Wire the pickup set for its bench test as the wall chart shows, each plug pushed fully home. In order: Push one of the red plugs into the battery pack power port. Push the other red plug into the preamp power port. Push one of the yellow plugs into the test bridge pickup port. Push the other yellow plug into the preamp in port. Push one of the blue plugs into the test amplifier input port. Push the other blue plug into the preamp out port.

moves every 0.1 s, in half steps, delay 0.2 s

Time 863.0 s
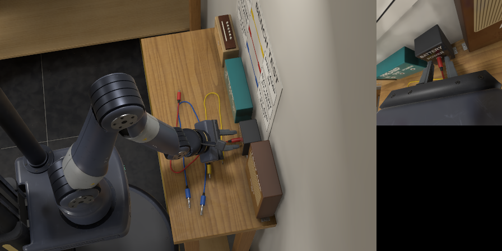C566 R523872404572563530515528405030e454755375

R442450511495476499500
R442458516495472499500
R443468522495470499500
R448478526495470499500
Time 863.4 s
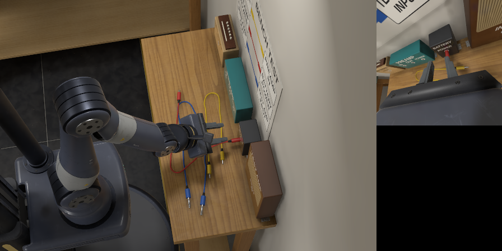C566 R512861406568563537528525407030e435749368

R452486528495468496500
R455492529495466496500
R457498530494466497500
R460502531494464497500
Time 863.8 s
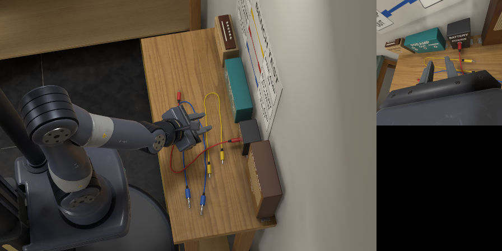C566 R501856412559563550550520416030e425747364

R463506531495464496500
R467510531497464495500
R467514531496462493500
R470516532496462493500
